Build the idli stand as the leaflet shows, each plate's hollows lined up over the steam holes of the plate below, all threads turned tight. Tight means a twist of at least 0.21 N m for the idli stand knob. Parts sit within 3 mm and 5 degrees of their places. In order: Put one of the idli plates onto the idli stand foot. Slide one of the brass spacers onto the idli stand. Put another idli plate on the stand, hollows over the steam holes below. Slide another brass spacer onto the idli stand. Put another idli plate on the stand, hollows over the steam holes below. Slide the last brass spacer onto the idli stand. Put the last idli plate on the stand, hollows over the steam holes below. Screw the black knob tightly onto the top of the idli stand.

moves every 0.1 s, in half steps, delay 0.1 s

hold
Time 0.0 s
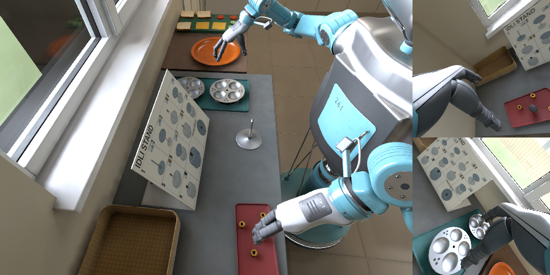C553 R519645468500600500403500475096t515488623i521606624m504606625e593636508 L534619289500600500597500525096t515512623i524395624m506394625e606607253

hold
Li501500500
Li502500500m501500500
Lm502500500
Li502500500
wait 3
R497500496 L499502504i500502501
R483500476498498500500t500506501i500494501m500494500 L494516527502496502500t500495501i500509501m500506500
R465500452496498499500t500511501i500489501m500488500 L488530556504494501500t500489501i500513501m500512500
R450500432496498499500t500508501i500491501m500488500 L481542577504492501500t500492501i500507500m500512500
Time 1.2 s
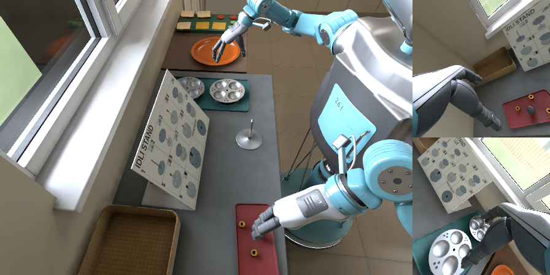C553 R514645461501600498403500474087t515496624i521597626m504598625e589632509 L532624296499600502596500528086t515505624i524406626m506402625e603608254

R445500421494496499500t500506500m500495500 L478548588506490503500t500494500i500503499m500505500
R447500425t500501500 L481546583506490503500t500499500
R454500434494498501500t500509501i500495501m500498500e451320495 L484540575506490501500t500492501i500505500m500503500
R460502431494498501500t500503500i500497500e447330469 L484540575506490501500t500499500i500502500m500501500
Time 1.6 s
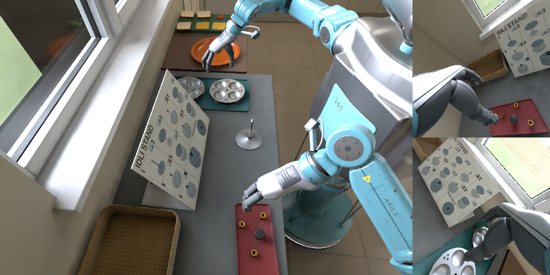C553 R505645448502600496404500472080t515500625i521594626m504595625e577600511 L528632312498600505594500534079t515501625i524407625m506405625e590613262

R462506416492496499500t500509501i500496501m500497500 L481546583506490503500t500491501i500505501m500504500
R466510404492496499500t500498499i500502499m500499500 L479550592506490503500t500500499i500499500m500501500e442508550
R478514398492496499500t500502500i500500499m500499500 L477550594506490503500e443502556
R490518396492494499500t500496499i500501499 L479548592506490503500e446516564
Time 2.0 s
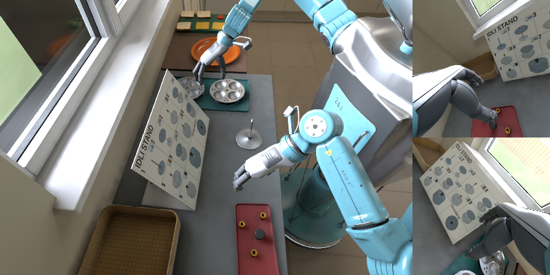C553 R498647429503600492405501470074t515504625i521592626m504593625e561577496 L524642331495599510591500542073t515497624i524409625m506408625e578616273

R500520397492494499500 L480550592506490503500e451530571
R506522398492496499500 L480548588506490503500t500501500e458530573
R512522399492496499500t500499500 L483542579506492503500e467528565
R513522405492496499500 L488532558505494503500e477520550
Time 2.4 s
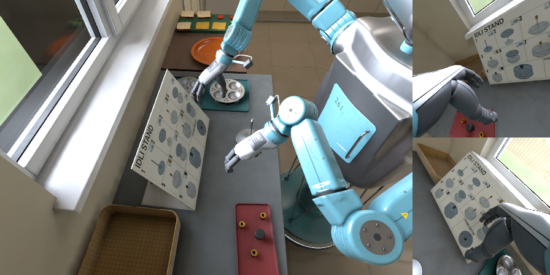C553 R499652405505599487406500467076t515501624i521592625m504592625e548572481 L519653352492599514587500548076t515499624i524408625m506408625e569622288

R512520415494496499500 L494514527
R508514438 L499504506
R504506471
R501500494498500500500
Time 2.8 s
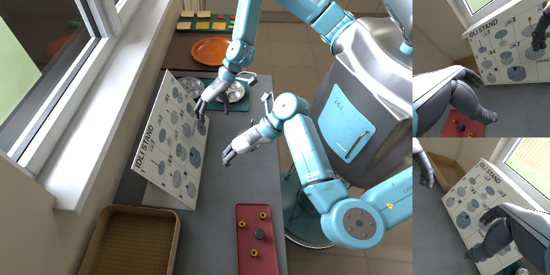C553 R501654394505599485406500465076t515501624i521592625m504592625e542573471 L519655353491599514587501549076t515499624i524408625m506408625e567623291

hold
hold
B499498500
B497492500
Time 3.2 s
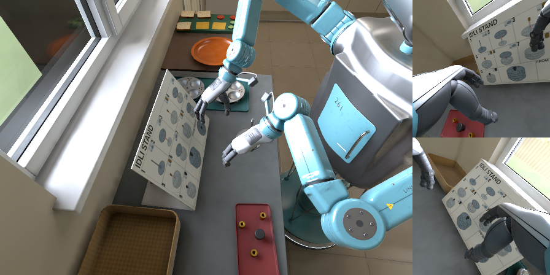C553 R501654394505599484406500465076t515501624i521592625m504592625e542573472 L519655354491599514587501549076t515499624i524408625m506408625e567623291

B494483500
B491473500
B488464500
B486456500
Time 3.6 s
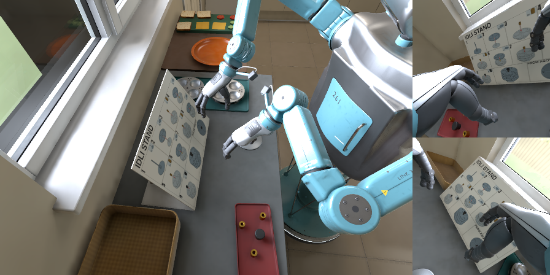C553 R502654406505599485406500465076t515501624i521592625m504592625e543573484 L520655365491599514587500549076t515499624i524408625m506408625e568623303

B483449500
B481444501
L500498502 B480441501
B480439500
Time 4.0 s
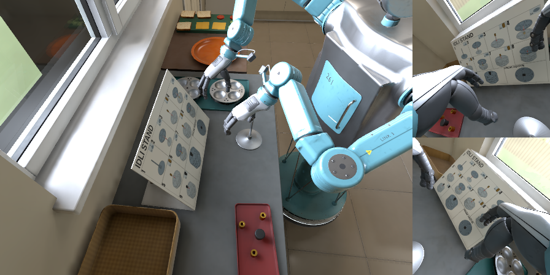C553 R504654435505599484406499465076t515501624i521592625m504592625e545573509 L522654394491599514587501549076t515499624i524408625m506408625e570623328

B479437500
B479438500
B480440500
B481443500
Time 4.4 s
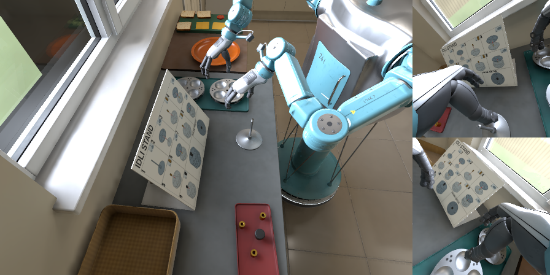C553 R506654464505599484406499465076t515501624i521592625m504592625e547573538 L524654424491599514587501549076t515499624i524408625m506408625e572623357

B483448501
B485455500
B487462500
B490471500
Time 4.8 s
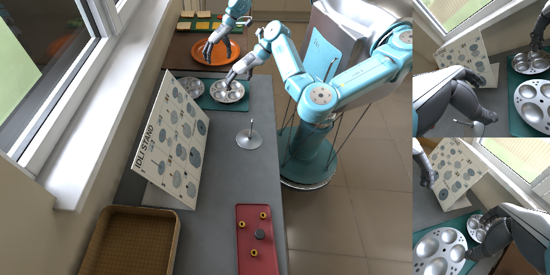C553 R507654484505599484406499465076t515501624i521592625m504592625e548573560 L525654444491599514587501549076t515499624i524408625m506408625e574623379

B493480500
B496489500
hold
hold
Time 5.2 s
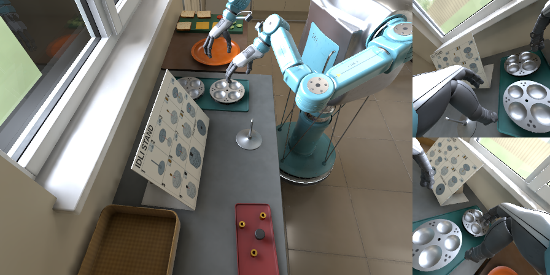C553 R507654489505599484406499465076t515501624i521592625m504592625e549573566 L526654448491599514587501549076t515499624i524408625m506408625e574623386

hold
hold
hold
R501524508 L501524506
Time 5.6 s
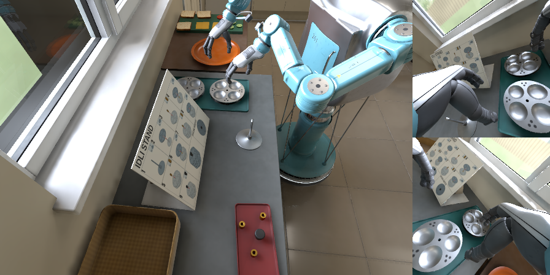C553 R507654488505599484406499465076t515501624i521592625m504592625e549573566 L526654448491599514587501549076t515499624i524408625m506408625e574623385

R504548514 L502548514
R504560518 L502560518
R502554516 L502554516
R501534510 L501534508
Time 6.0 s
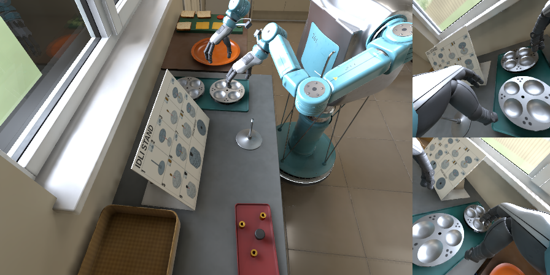C553 R508665492505599484406500465076t515501624i521592625m504592625e546581568 L526665451491599514587501549076t515499624i524408625m506408625e575629388

L501512504
hold
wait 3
L500500498
R500500498
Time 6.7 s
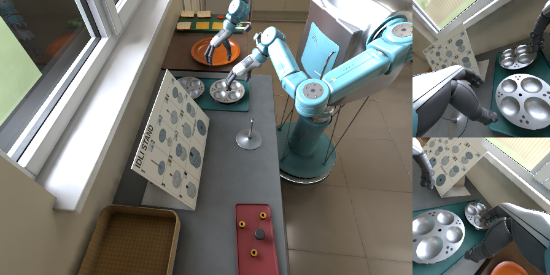C553 R508667492505599484406499465076t515501624i521592625m504592625e546582568 L526667451491599514587501549076t515499624i524408625m506408625e575630388

hold
hold
hold
R500506500 L500506500e502518502
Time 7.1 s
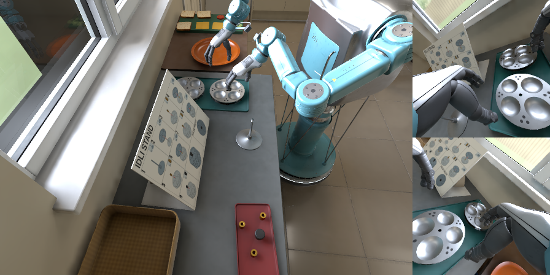C553 R508667492505599484406499465076t515501624i521592625m504592625e546582568 L526667451491599514587501549076t515499624i524408625m506408625e575630388

R500522500e494518499 L500520500e510568513
R500540500e490534499 L500538500e515612524
R498550500500500498500e488544500 L498550500e520628532
R498552500e486548502 L498552500500500500500e523624537
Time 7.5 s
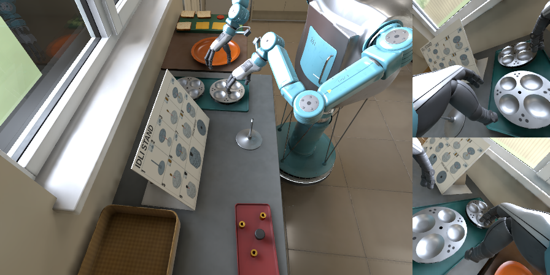C553 R508676492506599484406500465076t515501624i521592625m504592625e544588568 L526676451492599515587500549076t515499624i524408625m506408625e578650392

R500544500e488544502 L500546500e522612541
R502532500500500502500e493536505 L502534500e518600544
Re497522506 L502516500e515580548
Le513544535
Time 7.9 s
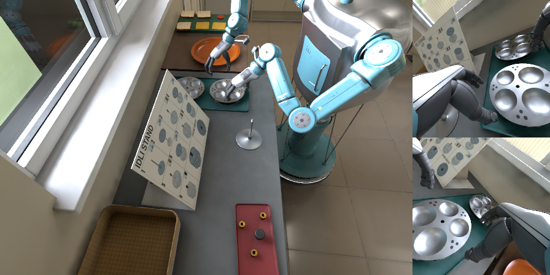C553 R508682492505599484406500465076t515501624i521592625m504592625e542596569 L526681451492599515587500549076t515499624i524408625m506408625e582671401

hold
hold
hold
Lm498503500
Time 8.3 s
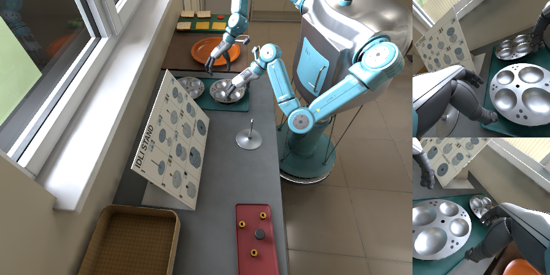C553 R508681492505599484406500465076t515501624i521592625m504592625e542596569 L526681451492599514587500549076t515499624i524408625m506408625e583673403

R500500500 L500500500m498515500
Lm498511502
Lm499519496
Lm500518495
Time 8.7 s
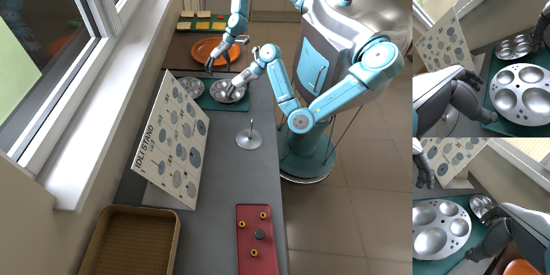C553 R508681492505599484406500465076t515501624i521592625m504592625e542596569 L526681451492599514587500549069t515499624i524408625m504422626e583673403

Lm501518494
Lm501517492
Lm501516491
Lm501515490
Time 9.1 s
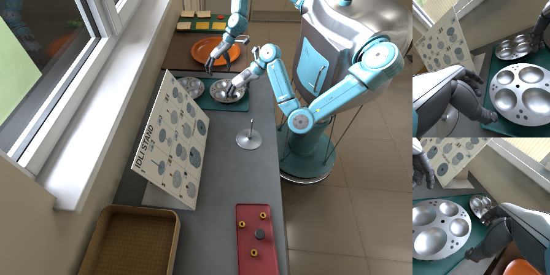C553 R508681492505599484406500465076t515501624i521592625m504592625e542596569 L526681451492599514587500549057t515499624i524408625m505445616e583673403

Lm500514489
Lm500513488
Lm500511487
Rm500494500 Lm501510487
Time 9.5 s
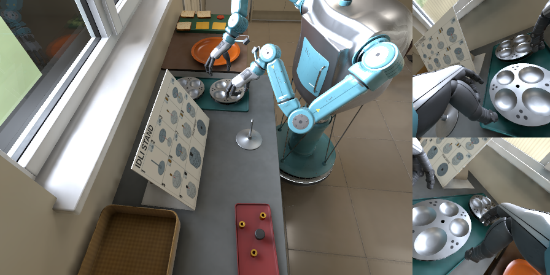C553 R508681492505599484406500465076t515501624i521592625m504592625e542596569 L526681451492599514587500549048t515499624i524408625m505463599e583673403

Rm500485500 Lm501508487
Rm499491504 Lm500505489
Rm500481496 Lm500502491
Rm500481495 Lm500499493
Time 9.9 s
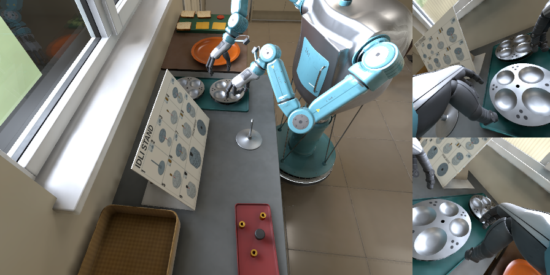C553 R508681492505599484406500465069t515501624i521592625m504579627e542596569 L526681451492599514587500549045t515499624i524408625m505470587e583673403

Rm501481494 Lm500498494
Rm501483492 Lm500498495
Rm501484491 Lm500498495
Rm500485490 Lm500498495
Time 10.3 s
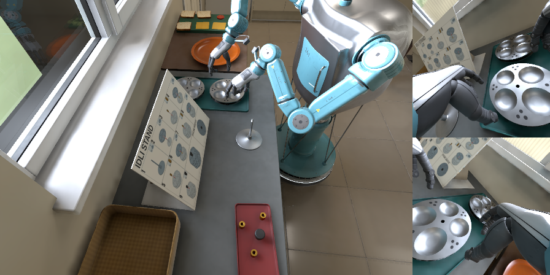C553 R508681492505599484406500465055t515502624i521592625m505551615e542596569 L526681451492599514587500549046t515499624i524408625m506467578e583673403

Rm500486489
Rm501487488
Rm501488487
Rm500490487
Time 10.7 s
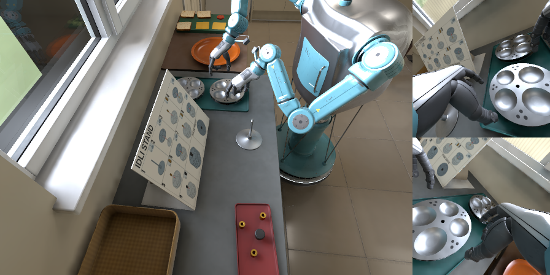C553 R508681492505599484406500465048t515501624i521592625m506537602e542596569 L526681451492599514587500549047t515499624i524408625m506466576e583673403

R500504500m500493488 L500504500
R499522494m500496490 L499522494
R497540490m500499492 L497540490500502500500
R497542490500502500500m500501494 L495542493
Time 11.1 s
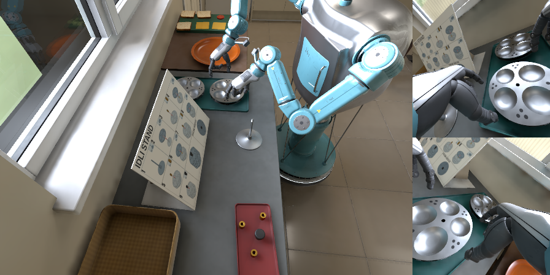C553 R508686491506599485406500465045t515501624i521592625m506530588e540599567 L526686450492599514587500549047t515499624i524408625m506466576e586675402

R499536494m500501494 L497536496
R501530496m500502494 L498530500
R503524495m500502494 L499526504
R503514492m500502495 L497514508
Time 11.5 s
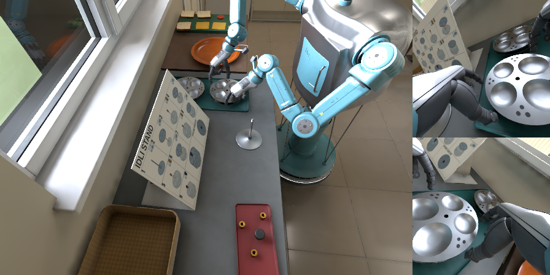C553 R508693489505599484406500466046t515501624i521592625m506533580e538604565 L525693450492599514587500548047t515499624i524408625m506466576e589677401

R505506489m500502495 L495504511
R506502487 L494500513
R506500487 L494500513
hold
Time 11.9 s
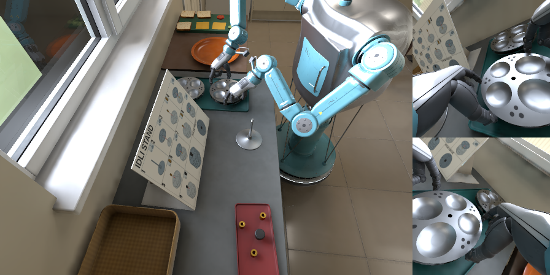C553 R509693488505599485406500466048t512501624i520593625m506534576e537605563 L524693452492599514587500549048t513499624i523407625m506466576e588677403

R503496494498498500500 L499496508
R503486494 L499486506
R503476494 L499474506t503500500
R505470493t504500500 L499468506
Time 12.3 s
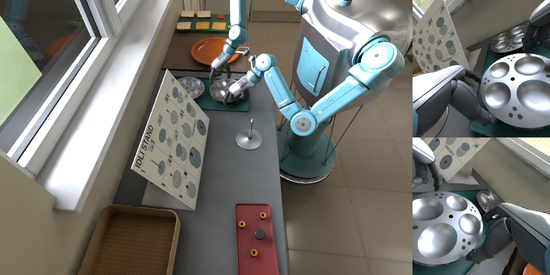C553 R509691487505599484406499466048t511500624i520594625m506534576e538603564 L524691452492599514587500549048t512499624i522407625m506466576e587676403

R505470495 L501470506
R503480495 L501482506
L499492506
hold
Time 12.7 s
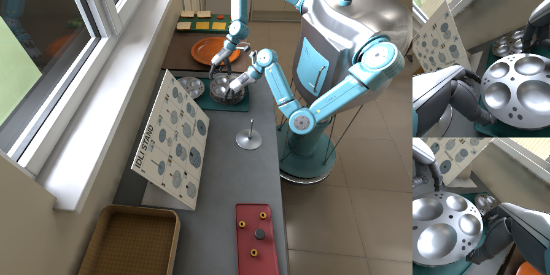C553 R509687487505599484406499466049t511500624i519594625m506534576e539600564 L524687452492599514587500549048t512500624i522407625m506466576e585675404

hold
R476484503500502500500 L469484512500504500500
R451468513500506500500 L438468521500508500500
R434454521498510500500 L417454526500512500500e445448526
R428444522498512500500 L411444528502514502500e438430519
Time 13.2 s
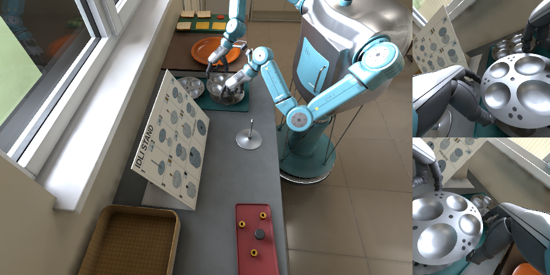C553 R502683490504599485405499469049t511500624i519594625m506534576e540596565 L516683454493599514589500546048t512500624i522407625m506466576e578669408

R432430521498514500500e515470506 L415430526502516502500e434408505
R444420518500512500500e515474508 L422420523502516502500e437394497
R454422514500512500500 L434422521502514502500e447396497
R463434511498510500500 L446432518502512502500e462410501
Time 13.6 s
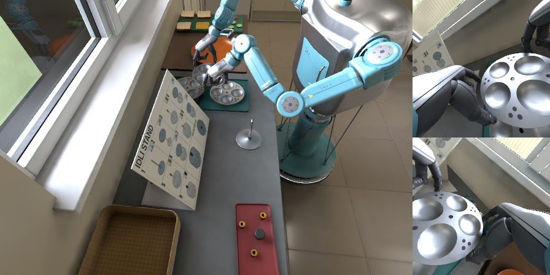C553 R488669495503599484402499479049t511500624i520594625m506534576e544590566 L499669458494599514593500537048t512500624i522406625m506466576e566648408

R478460503498506500500 L469458512e480446503
R494482497 L489482510
hold
R501496494
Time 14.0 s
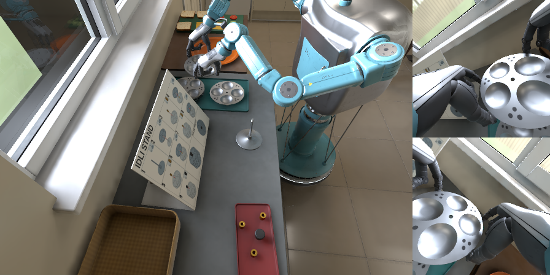C553 R484662497502599484401499483049t511500624i520594625m506534576e544588566 L493662460495599515594500533048t511499624i522406625m506466576e563641408

B500501500
B499506500
B498516500
B496527501
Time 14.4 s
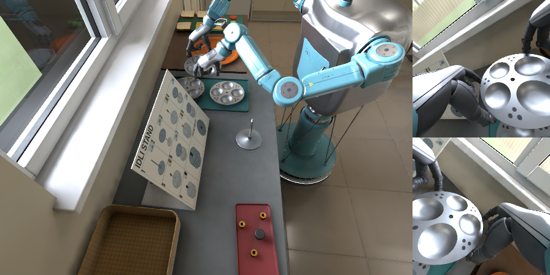C553 R485662494502599483401499483049t511500624i520594625m506534576e546588563 L494662457494599515594500533048t511499624i522406625m506466576e564641405

B495537501
B494546501
B493553500
B491558501
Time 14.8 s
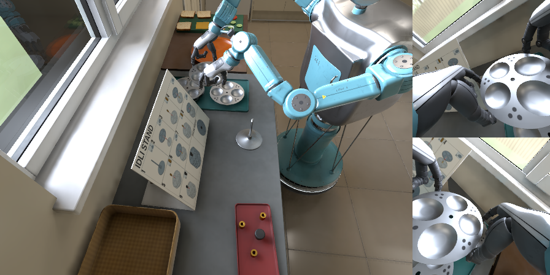C553 R493662476502599483401499483049t511500624i520594625m506534576e553588545 L502662438494599515594500534048t511499624i522406625m506466576e572641387

B491562501
B491564501
R501498494 B491564501
L501498506500502500500 B491562501
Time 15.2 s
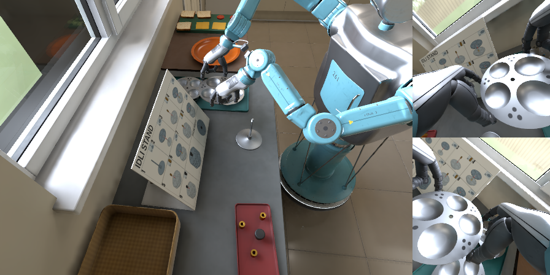C553 R504662448502599484402499482049t511500624i520594625m506534576e564588518 L513662411494599515594500534048t511499624i522406625m506466576e583641360

B492558501
B493552501
B494544500
B495535500
